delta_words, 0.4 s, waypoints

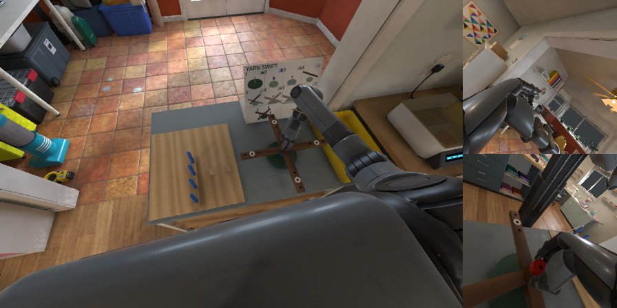R 263 660 408, 0 100 1, -56 0 -83, 29, tips 16 22 123, 25 68 125, 6 68 124, -14 43 56. L -537 5 204, -10 -1 100, 97 23 10, 96, tips 17 13 122, 29 -106 123, 6 -107 125, -18 -107 121. Base. Head -13 62. Camera 777, 0 88 48, 100 0 0

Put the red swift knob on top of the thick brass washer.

R left 1 down 2 away 1 tipaway 0 close 15t502519495i499490498m500490497r500500500 L right 1 B500500500
